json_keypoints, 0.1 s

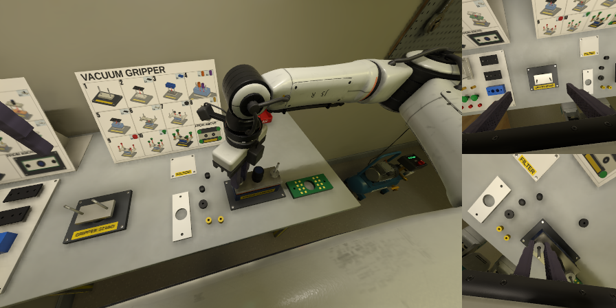R 347 -92 908, 0 0 -100, 61 -80 0, 23. L 400 331 1083, 0 0 -100, 0 -100 0, 128. Base. Head -14 51. Camera 143 -19 1287, 61 -15 -78, -24 -97 0
{"right": {"points": [346.9, -91.9, 1028.3, 333.9, -75.1, 908.3, 359.8, -109.0, 908.3]}, "left": {"points": [400.4, 330.8, 1203.5, 400.5, 256.8, 1083.5, 400.5, 404.8, 1083.5]}, "base": [0.0, 0.0, 0.000], "head": [-0.247, 0.890]}

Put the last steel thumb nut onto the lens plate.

{"right": {"points": [347.1, -92.1, 1027.4, 345.3, -82.2, 907.4, 348.7, -102.0, 907.4]}, "left": {"points": [400.7, 330.7, 1203.3, 400.7, 256.7, 1083.3, 400.7, 404.7, 1083.3]}, "head": [-0.247, 0.887]}
